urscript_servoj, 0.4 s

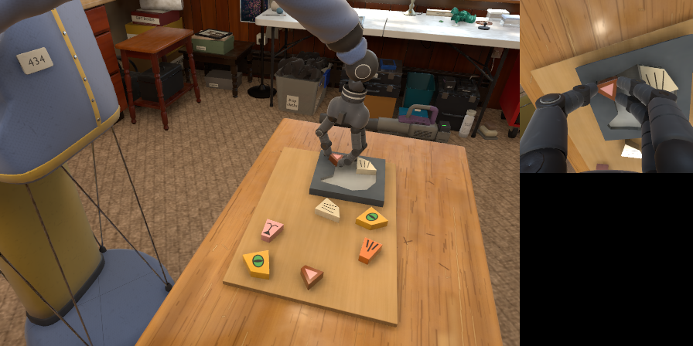R joints 115 -16 -138 75 -37 42 -152, 785 259 827, -11 4 -99, 94 -33 -12, 29, tips 0 -26 177, 15 26 178, -15 26 178. Torso joints 608. Base. Camera 832 -646 1393, -24 78 -58, 96 29 0
servoj([2.0019, -0.2716, -2.4097, 1.3077, -0.6385, 0.7253, -2.6550])
rq_move(206)
set_thumb([0.000, -0.026, 0.177])
set_index([0.015, 0.026, 0.178])
set_middle([-0.015, 0.026, 0.178])
set_torso([0.608])
set_base([0.000, 0.000, 0.0000])

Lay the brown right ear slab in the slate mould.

servoj([1.9756, -0.2569, -2.3675, 1.3003, -0.7058, 0.6989, -2.6954])
rq_move(230)
set_thumb([0.000, -0.015, 0.173])
set_index([0.015, 0.018, 0.176])
set_middle([-0.015, 0.018, 0.176])
set_base([0.000, 0.000, 0.0001])
